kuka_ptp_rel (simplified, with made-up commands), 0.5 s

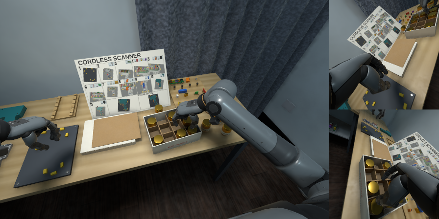R joints 6 48 -14 128 61 -75 -15, 476 -183 103, 0 -1 -100, 55 83 -1, 31, tips 16 14 123, 26 79 125, 6 44 69, -13 42 61. L joints 31 114 -50 137 83 -27 18, 465 305 164, -2 1 -100, -87 50 2, 20, tips 16 -29 123, 25 -65 125, 6 -65 125, -13 -40 67. Torso joints 658. Base. Camera 127 -17 611, 66 -15 -74, -22 -97 0

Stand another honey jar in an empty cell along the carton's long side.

R: PTP_REL {A1 1.50, A2 1.62, A3 7.44, A4 -10.61, A5 -1.70, A6 1.91, A7 5.45}
R: GRIP(29.5)
R: SET_index({index_x 0.0, index_y -0.9, index_z -0.1})
R: SET_middle({middle_x 0.0, middle_y -0.5, middle_z 3.2})
R: SET_ring({ring_x 0.1, ring_y -0.7, ring_z 3.6})
L: PTP_REL {A1 -0.03, A2 0.10, A3 -0.04, A4 0.02, A5 0.07, A6 0.14, A7 -0.09}
L: GRIP(20.1)
